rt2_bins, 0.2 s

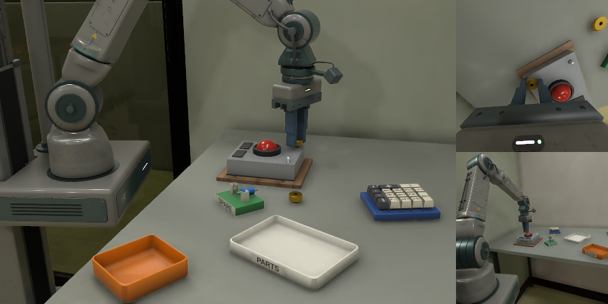R 553 -66 62, -1 0 -100, -60 -80 0, 23. Camera 511 -1092 396, -9 94 -33, 100 9 -3

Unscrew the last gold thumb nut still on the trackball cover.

0 128 128 128 127 127 208 255
